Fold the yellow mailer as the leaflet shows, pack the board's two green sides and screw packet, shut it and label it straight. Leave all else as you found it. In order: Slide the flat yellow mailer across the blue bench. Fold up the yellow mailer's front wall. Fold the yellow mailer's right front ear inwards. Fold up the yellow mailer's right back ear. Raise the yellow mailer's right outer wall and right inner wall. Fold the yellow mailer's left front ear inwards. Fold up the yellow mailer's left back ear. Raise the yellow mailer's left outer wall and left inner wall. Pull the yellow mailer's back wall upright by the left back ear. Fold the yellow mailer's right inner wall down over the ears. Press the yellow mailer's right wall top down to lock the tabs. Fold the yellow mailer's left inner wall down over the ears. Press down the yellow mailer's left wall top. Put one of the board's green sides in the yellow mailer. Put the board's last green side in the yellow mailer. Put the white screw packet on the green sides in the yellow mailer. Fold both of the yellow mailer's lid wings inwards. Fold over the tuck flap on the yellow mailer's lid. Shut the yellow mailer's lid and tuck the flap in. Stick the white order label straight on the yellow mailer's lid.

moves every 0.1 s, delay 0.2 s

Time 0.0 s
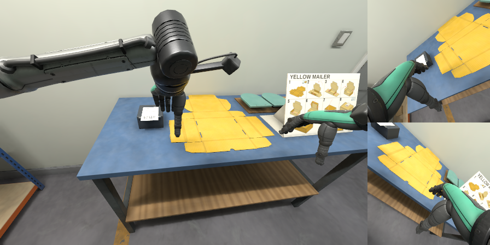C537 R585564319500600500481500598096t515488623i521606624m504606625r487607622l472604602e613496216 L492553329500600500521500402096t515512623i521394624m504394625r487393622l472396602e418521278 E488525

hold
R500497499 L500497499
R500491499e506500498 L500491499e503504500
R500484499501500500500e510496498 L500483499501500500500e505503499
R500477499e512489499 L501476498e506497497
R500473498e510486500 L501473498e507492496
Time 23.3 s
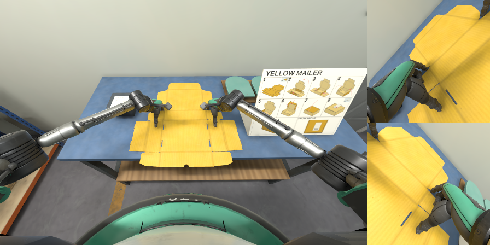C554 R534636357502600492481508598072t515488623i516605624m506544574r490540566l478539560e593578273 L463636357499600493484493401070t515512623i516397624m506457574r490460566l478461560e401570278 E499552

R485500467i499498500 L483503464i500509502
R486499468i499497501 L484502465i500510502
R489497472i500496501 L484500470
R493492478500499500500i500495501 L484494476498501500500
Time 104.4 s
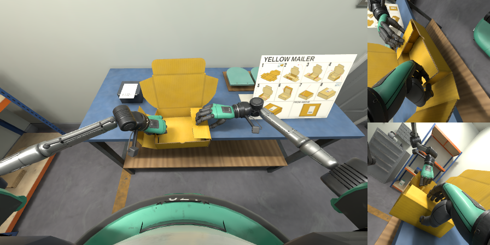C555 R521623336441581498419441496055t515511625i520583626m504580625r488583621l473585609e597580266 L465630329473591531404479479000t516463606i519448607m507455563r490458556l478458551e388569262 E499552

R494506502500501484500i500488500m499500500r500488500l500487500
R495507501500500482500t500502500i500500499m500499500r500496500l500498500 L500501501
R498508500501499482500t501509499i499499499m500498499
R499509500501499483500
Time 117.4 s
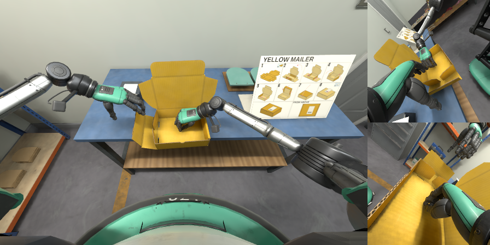C554 R496636340477597505403477495000t514546622i522552626m503551625r488551621l473553610e583580280 L443599332514599502402514488096t515511623i521395624m504395625r488395622l470399604e377554257 E499552

Rt504527486i498485493m501492496 Ll500499499
Ri497485493m501493496 Ll500499499
Rt503520489
Rt502508496i495493496
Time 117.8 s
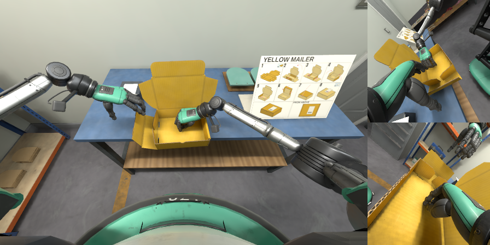C554 R496636340477597505403477496000t515553619i525551625m503550625r488551621l473553610e583580280 L443600332514599502402514488096t515512623i521394624m504394625r488393621l472398603e377554257 E499552

Ri495494497
Ri495493497m501498499
Ri497493496
Rt502498502i499496498m501500500
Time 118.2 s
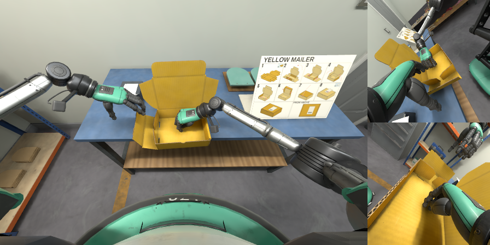C554 R495636339477597505403478495000t515566614i523546622m504546622r488551621l473553610e583580280 L443600332514599502402514488096t515512623i521394624m504394625r488393621l473399604e377554257 E499552

Rt500491506i500500499m500502501
Rt499483510i501504501m499504502
Rt498480510i501506501m499505502
Rt498480510
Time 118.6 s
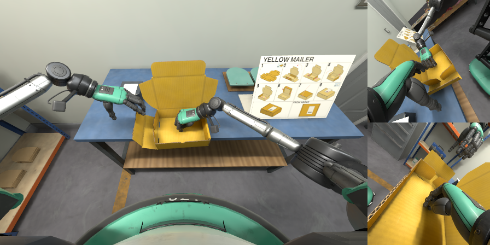C554 R495636339478597504403478495000t515566614i522547622m504546622r488551621l473553610e583580280 L443600332514599502402514488096t515512623i521394624m504394625r488393621l473399604e377554257 E499552

Rt498480509i502505501
Rt497480508i502505501
Rt497480506
Rt496483506
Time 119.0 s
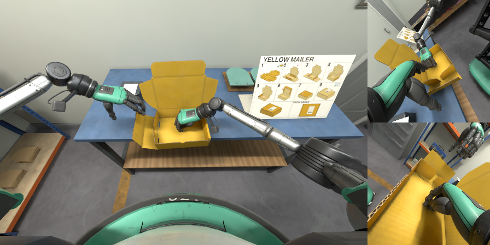C554 R495637339478597505403478495000t514565617i523548621m504547622r488551621l473553610e583580280 L443599332514599502402514488096t515512623i521394624m504394625r488393621l473399604e377554257 E499552

Ri502504502
Rm499505504
Ri503504503
Rt495485505
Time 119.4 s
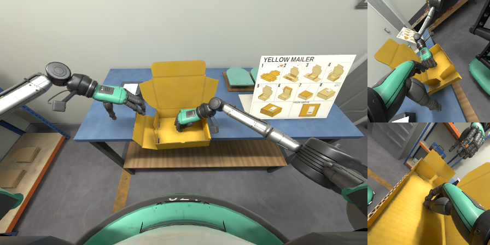C554 R495637339478597505403478495000t515561619i524549620m504547621r488551621l473553610e583580280 L443600332514599502402514488096t515512623i521394624m504394625r488393621l473399604e377554257 E499552

hold
R505513499
hold
Rt494486504
Ri503504502
hold
Rm499506503
hold
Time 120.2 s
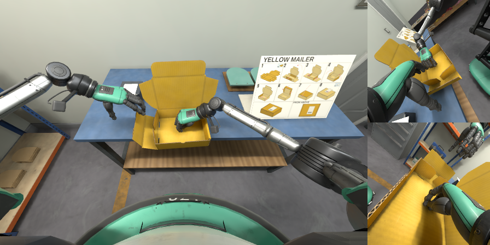C554 R496637339478597505403478495000t515559620i525549621m504546621r488551621l473553610e583580280 L443600332514599502402514488096t515512623i521394624m504394625r488393621l473398604e377554257 E499552

hold
Ri502504503
hold
hold
hold
hold
hold
hold
Rt493488504m500506503
hold
Ri503504502
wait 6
Ri502504503
L502508501500500499500t500497501i500503501m500504500r500504500l499501501
L505523500501500498500
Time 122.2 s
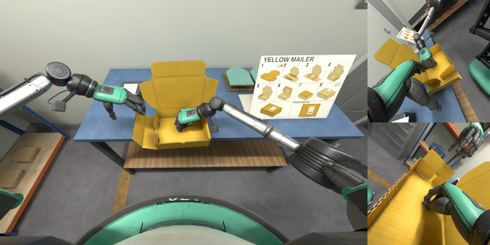C554 R496637340478597505403478496000t516557621i526549621m504546621r488551621l473553610e583580280 L443600332514599502402514488096t515512623i521394624m504394625r488393621l473397603e377554257 E499552

L505536500500500496500i500503501m500503500
L503542501500500495500e505513498
L501543501501500495500
Rt492488503 L502542501501500495500
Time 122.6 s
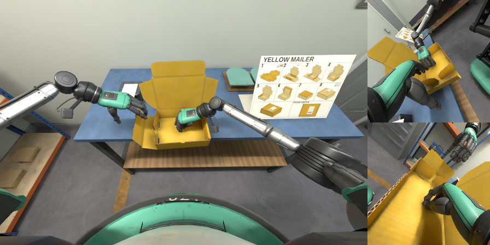C554 R496637340478597505403478496000t516557621i526549621m504546621r488551621l473553610e583580280 L444608332517599502402517488096t515509624i521397625m504398625r488397621l472399604e378557256 E499552

L508536501501500496500
L517524503
Ri503504503 L524514503
L527509503500500500500
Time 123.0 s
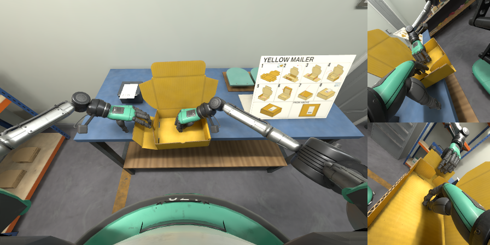C554 R496637340478597505403478496000t516557621i526549621m504546621r488551621l473553610e583580280 L445623332523597503404524488096t515509624i521398625m504398625r488397621l472399604e382564256 E499552

L526509503
L524507503
L521503503i501503501
L518497502499500503500t500499500i501504501
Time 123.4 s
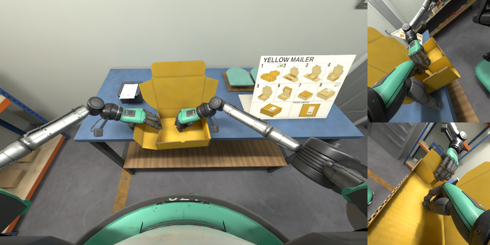C554 R496637340478597505403478496000t516557620i526549622m504546621r488551621l473553610e583580280 L456629333525597503404525489096t515509624i520395624m504397625r488398621l472399604e386569259 E499552

L515493502499500505500i501504501
L514490502499500506500
L513488502
Rt492489503 L511487502501500498500i500498500
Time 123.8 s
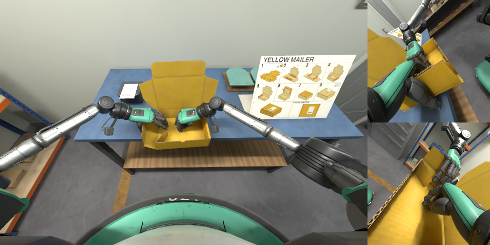C554 R496637340478597505403478496000t516557620i526549622m504546621r488551621l473553610e583580280 L463628333522598503403522488095t515508624i521400626m504397625r488398621l472399604e389570262 E499552

L507488502501500490500e498500497
L503489501502500484500
L500490501502500481500
L499490501502500481500
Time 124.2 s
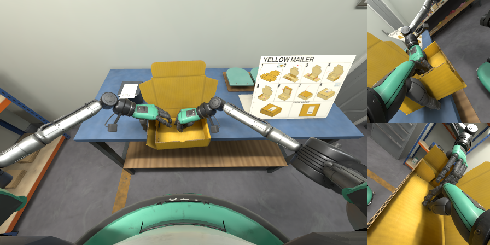C554 R496637340478597505403478496000t516557620i526549622m504546621r488551621l473553610e583580280 L468623334525597503404525489096t515509624i522398625m504397625r488397621l472399604e389570264 E499552

L499491501502500481500
Rt492489503 L498492501502500481500t500497500
L498493501502500480500t500495501
L498494501502500480500
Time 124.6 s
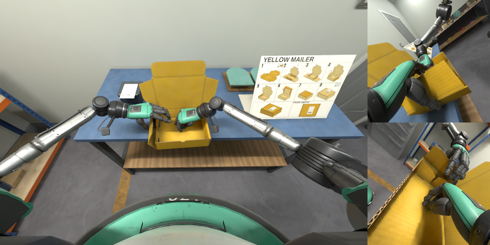C554 R496637340478597505403478496000t516556620i526549622m504546621r488551621l473553610e583580280 L468618334549587506414550490096t515510623i522398625m504397625r488397621l472399604e389573258 E499552

L498495501502500481500
Ri503505503 L499496501502500481500
L499497501501500481500
L499498501502500481500
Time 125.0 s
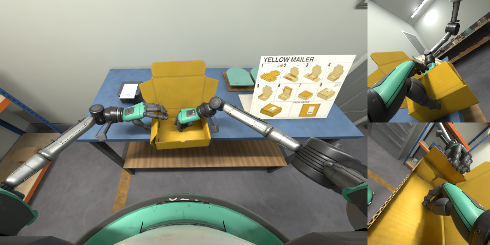C554 R496637340478597505403478496000t516556620i526548622m504546621r488551621l473553610e583580280 L468615333569572509429570492096t515509623i522398625m504397625r488397621l472399604e393580254 E499552

L500500501501500485500e520516499
L501500501501500492500
hold
Rt492489503
